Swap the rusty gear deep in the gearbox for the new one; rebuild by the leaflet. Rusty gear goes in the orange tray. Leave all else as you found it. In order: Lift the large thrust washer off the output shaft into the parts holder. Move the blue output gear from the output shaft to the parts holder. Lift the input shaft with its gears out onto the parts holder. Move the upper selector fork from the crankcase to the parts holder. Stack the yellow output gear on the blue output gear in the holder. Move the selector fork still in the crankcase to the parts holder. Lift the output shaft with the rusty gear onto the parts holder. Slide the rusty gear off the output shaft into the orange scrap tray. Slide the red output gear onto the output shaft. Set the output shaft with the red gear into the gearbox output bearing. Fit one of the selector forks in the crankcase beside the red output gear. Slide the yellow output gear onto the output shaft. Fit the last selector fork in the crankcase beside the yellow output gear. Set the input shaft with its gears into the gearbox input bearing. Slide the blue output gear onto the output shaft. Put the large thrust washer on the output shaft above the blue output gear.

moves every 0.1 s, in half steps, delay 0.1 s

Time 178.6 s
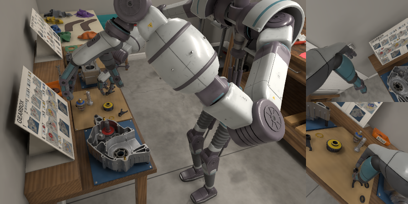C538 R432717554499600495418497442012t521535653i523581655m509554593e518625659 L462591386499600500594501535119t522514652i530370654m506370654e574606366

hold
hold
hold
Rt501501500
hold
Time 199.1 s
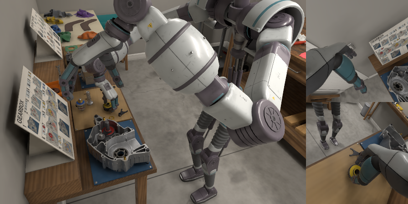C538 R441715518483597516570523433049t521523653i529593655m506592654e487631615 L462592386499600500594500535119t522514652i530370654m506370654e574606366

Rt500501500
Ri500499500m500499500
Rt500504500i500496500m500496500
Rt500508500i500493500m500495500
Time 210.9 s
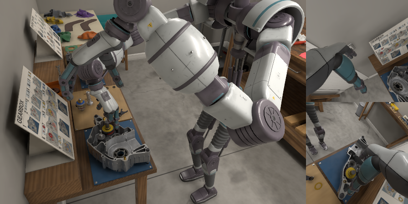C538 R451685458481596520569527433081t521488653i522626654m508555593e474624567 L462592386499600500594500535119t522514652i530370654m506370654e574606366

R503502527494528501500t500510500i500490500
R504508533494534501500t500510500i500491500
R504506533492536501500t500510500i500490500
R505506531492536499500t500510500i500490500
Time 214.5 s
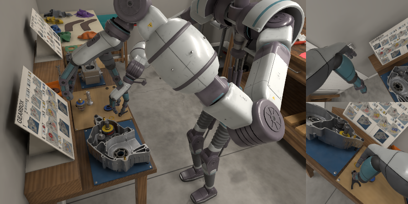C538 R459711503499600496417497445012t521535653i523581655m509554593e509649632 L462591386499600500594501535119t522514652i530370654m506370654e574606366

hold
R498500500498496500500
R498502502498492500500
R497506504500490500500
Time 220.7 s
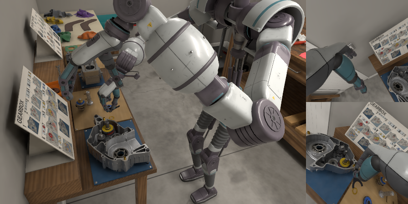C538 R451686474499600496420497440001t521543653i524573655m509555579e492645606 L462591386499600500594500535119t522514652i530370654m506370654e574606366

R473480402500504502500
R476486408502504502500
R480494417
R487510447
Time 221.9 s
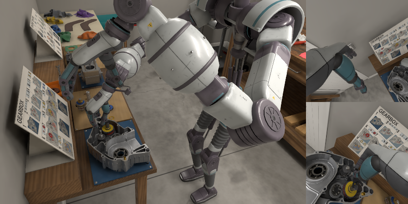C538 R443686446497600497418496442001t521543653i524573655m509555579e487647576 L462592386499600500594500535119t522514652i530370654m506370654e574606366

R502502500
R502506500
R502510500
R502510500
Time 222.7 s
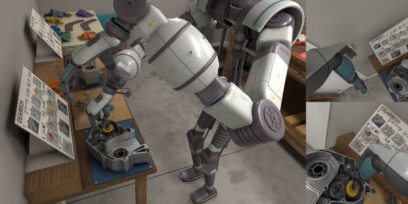C538 R443689446497600497418496442001t521543653i524573655m509555579e487648576 L462591386499600500594500535119t522514652i530370654m506370654e574606366

R500512500e502504500
R500512500
R500512500
R500510500
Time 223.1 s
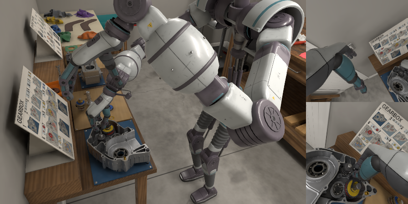C538 R443692446498600497418496442001t523542653i524573655m509555579e488649577 L462592386499600500594500535119t522514652i530370654m506370654e573606366

R500512500
R500512500
R500510500
R500510500
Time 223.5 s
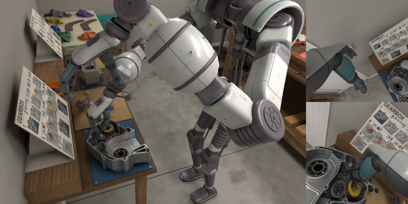C538 R443694446498600497418496442001t523542653i524573655m509555579e488650577 L462591386499600500594500535119t522514652i530370654m506370654e573606366

R500510500t502517495
R500510500
hold
hold
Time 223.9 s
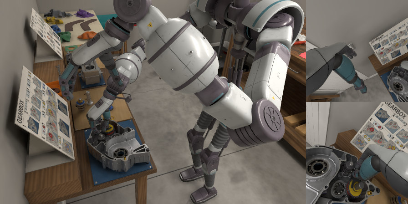C538 R443696446498600497418496442001t523542653i524573655m509555579e489651577 L462591386499600500594500535119t522514652i530370654m506370654e573606366

hold
hold
R500500500500496500500
R500500500500492500500
R500500500500490500500
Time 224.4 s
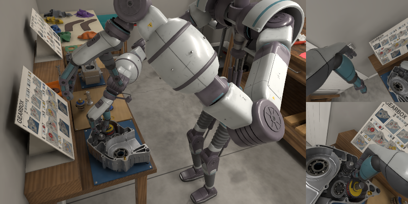C538 R443696446498600497419496441001t522542653i524573655m509555579e489651577 L462591386499600500594500535119t522514652i530370654m506370654e573606366

R500502500500492500500
R500506500
R500510500500498500500
R500510500
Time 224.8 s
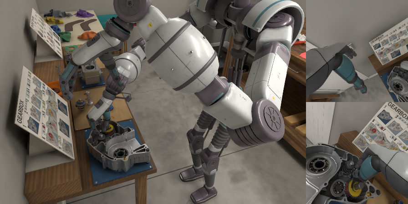C538 R443697446498600497422496437001t522542653i524573655m509555579e489650578 L462591386499600500594500535119t522514652i530370654m506370654e573606366

R500510500
R500510500
R500510500
R500500500t501517495
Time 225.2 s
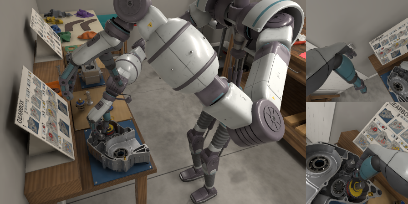C538 R443698446497600497422496437001t523542653i524573655m509555579e489651578 L462591386499600500594501535119t522514652i530370654m506370654e573606366

hold
hold
hold
hold
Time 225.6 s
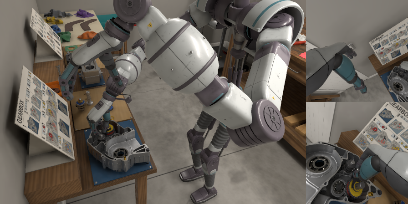C538 R443698446498600497422496437001t522542653i524573655m509555579e489651578 L462592386499600500594500535119t522514652i530370654m506370654e573606366

hold
Rt501514496i502486496
Rt501505499i501495499
Rt500499500i500500499
Ri500501500
hold
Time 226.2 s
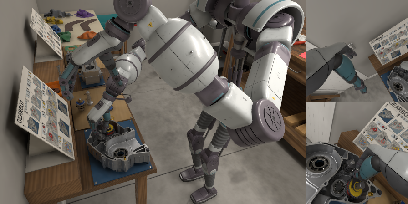C538 R443698446498600497422496437004t522541654i524574655m509555579e489651578 L462591386499600500594500535119t522514652i530370654m506370654e573606366

Rt500499500i500501500
Rt500498500i500502500
Rt500494499i499506499m500500502
Rt500494500m500497505
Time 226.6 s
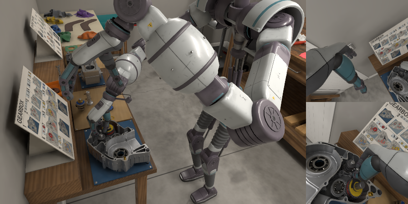C538 R443698446498600497422496437006t522539653i524577655m509555579e489651578 L462591386499600500594500535119t522514652i530370654m506370654e573606366

Rt500496500m500499508
R500498500t500499500m500500505
R502490500i500500501m500500503
R500478500t500501500m500500503
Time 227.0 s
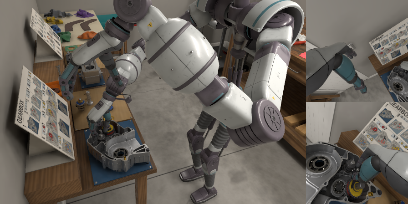C538 R443698446498600497422496437013t521535653i523582654m509554586e489651578 L462591386499600500594500535119t522514652i530370654m506370654e573606366

R500460500i500499500
R500448500m500500503
R500452500m500500503
R500466500m500500503
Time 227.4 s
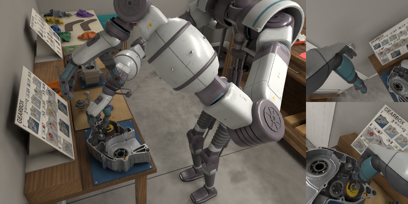C538 R443688446497600497422496437011t522535653i523581655m509553590e487648578 L462591386499600500594501535119t522514652i530370654m506370654e573606366

R500482500m500501503
hold
hold
hold
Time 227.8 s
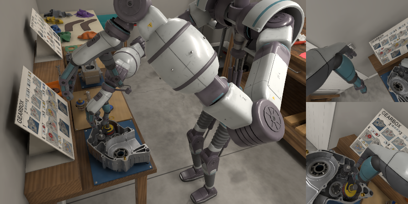C538 R443686446498600497422496437012t522535653i523581655m509554593e486647578 L462591386499600500594500535119t522514652i530370654m506370654e573606366

Rt500499501i500502501
Rt500490502i499513502
Rt499473503i498529502
Rt500460500i499537499
Rt501463496i500533495
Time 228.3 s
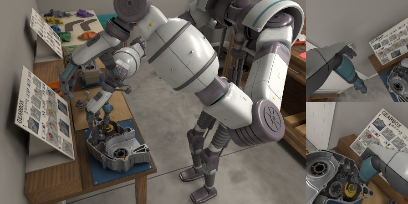C538 R443686446498600497422496437042t521516656i521604657m509554593e486647578 L462591386499600500594500535119t522514652i530370654m506370654e573606366

hold
Ri500508498
Rt500497499
hold
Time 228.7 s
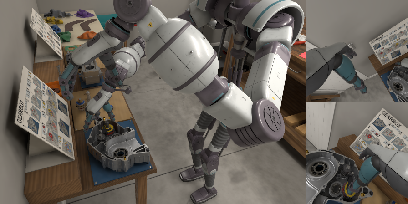C538 R443686446498600497422496437085t522487652i522630653m509554593e486647578 L462591386499600500594500535119t522514652i530370654m506370654e573606366

hold
R494494509t500508501i500497501
R486492522500502500500t500511502i500494502
R469494547500506500500t500513501i500491502e497488538
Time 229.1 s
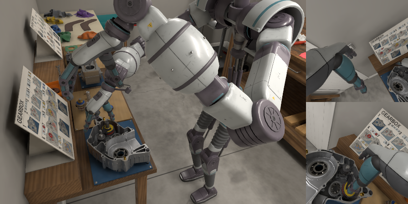C538 R442685448497600497422496437076t522494653i522626654m509554593e486646579 L462591386499600500594500535119t522514652i530370654m506370654e573606366

R459502568500510500500t499511500i499490501e498488555
R449504582500512500500t499510500i499490500e502490565
R448506586500512500500t499510500i500491500e506492566
R444504587500512500500t500509497i500491500e506488566
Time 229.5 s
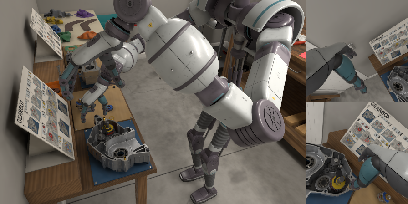C538 R434686462497600497418496443058t521506653i521614655m509554593e486645588 L462592386499600500594500535119t522514652i530370654m506370654e573606366

R444504587500510500500t501510490i500490497e507486564
R445508590500512500500t502510484i500491493e509488563
R443504589500512502500t502508485i501492489
R444502587500512502500t502506490i503492486
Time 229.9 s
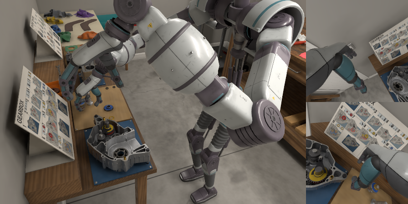C538 R420687483496600497413495451035t523522638i522599648m509554593e488642605 L462591386499600500594500535119t522514652i530370654m506370654e573606366

R446506588500512500500t501507495i503492487
R446506588500512500500t500509498i502491493
R446508588500512500500t500509499i502491497e510480548
R449510582500512502500i501490500
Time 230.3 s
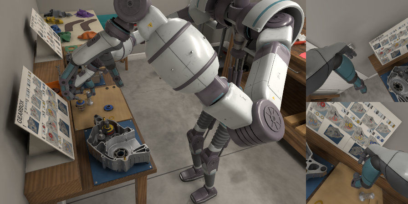C538 R410688499496600497410495458021t524530633i525589635m509554593e490640613 L462591386499600500594500535119t522514652i530370654m506370654e573606366

R455516571502512502500
R466536553t500504500i500495500
R477548535t500499500i500499499
R489550518t500498499i501496498m500500499
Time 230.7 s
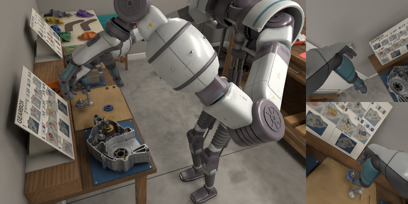C538 R401694513495600498407495463011t524536633i526580635m509554593e493639620 L462591386499600500594500535119t522514652i530370654m506370654e574606366

R497540508t500498500i500499500m499500500
R500520500t500503500i500498501
R500508500m500500501
Rt500504500
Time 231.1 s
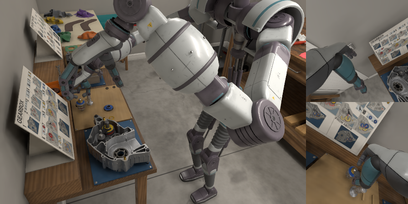C538 R401700514495600498407495463009t524536633i526578635m508554593e494640619 L462591386499600500594501535119t522514652i530370654m506370654e573606366

Rt500501499i500498499
Rt500499500i500499500
R500502498500502500500t500499500
R498504498t500504499i500496498m500500498
R498508498t500501500i500501500m500500499
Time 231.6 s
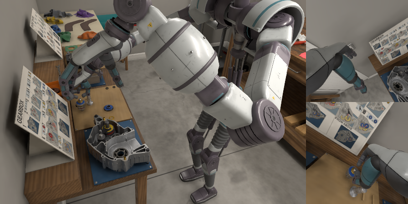C538 R401700514495600498407495464008t524537633i526576635m509554593e494641619 L462591386499600500594500535119t522514652i530370654m506370654e573606366

R498510498t500502501m500500501
R498510498m500500501
R498510498
R500510498
